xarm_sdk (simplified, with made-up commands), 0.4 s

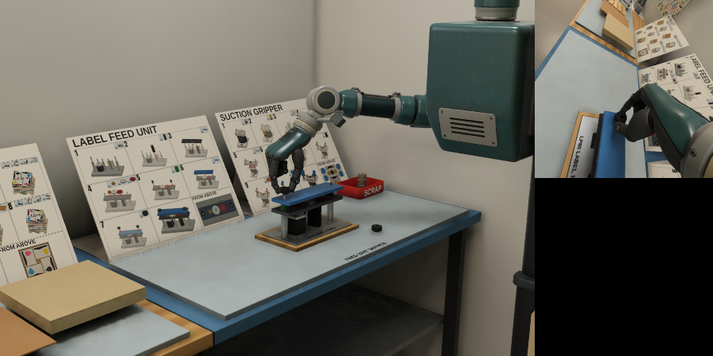R 546 -6 146, 1 1 -100, 35 94 1, 10, tips 15 30 124, 15 63 125, 6 45 63, -10 43 56, -22 42 51. Base. Camera -529 1175 597, 67 -70 -26, -72 -69 0
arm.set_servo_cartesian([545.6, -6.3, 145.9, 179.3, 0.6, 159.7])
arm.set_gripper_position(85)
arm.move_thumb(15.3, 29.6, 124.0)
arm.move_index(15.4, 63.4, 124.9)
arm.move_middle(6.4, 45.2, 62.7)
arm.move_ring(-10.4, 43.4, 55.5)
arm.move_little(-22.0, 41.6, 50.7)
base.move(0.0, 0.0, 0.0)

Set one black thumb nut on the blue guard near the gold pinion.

arm.set_servo_cartesian([545.3, -6.1, 134.7, 179.3, 0.6, 159.7])
arm.set_gripper_position(0)
arm.move_thumb(16.0, 43.6, 120.2)
arm.move_index(17.4, 50.6, 120.8)
arm.move_middle(6.4, 44.4, 63.4)
arm.move_ring(-10.2, 42.9, 55.6)
arm.move_little(-21.4, 41.2, 51.2)
base.move(-0.1, 0.0, 0.0)
